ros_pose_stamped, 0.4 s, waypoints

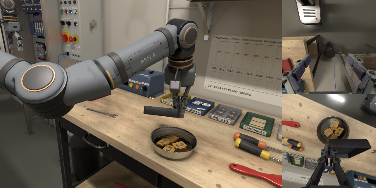R 490 -624 145, 25 1 -97, -32 95 -7, 2. L 402 336 220, 0 0 -100, 0 100 0, 106. Camera -7 -849 382, 75 57 -34, 62 -78 5
right_pose: {position: {x: 0.4896, y: -0.6236, z: 0.1448}, orientation: {x: -0.164, y: 0.978, z: -0.017, w: 0.126}}
right_gripper: {position: 0.0020}
left_pose: {position: {x: 0.4016, y: 0.3356, z: 0.2198}, orientation: {x: 0.000, y: -1.000, z: -0.001, w: 0.001}}
left_gripper: {position: 0.1060}

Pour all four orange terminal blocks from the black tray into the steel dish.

right_pose: {position: {x: 0.5483, y: -0.5106, z: 0.1155}, orientation: {x: -0.045, y: 0.971, z: -0.006, w: 0.233}}
right_gripper: {position: 0.0000}
left_pose: {position: {x: 0.4016, y: 0.3358, z: 0.2197}, orientation: {x: 0.000, y: -1.000, z: 0.000, w: 0.001}}
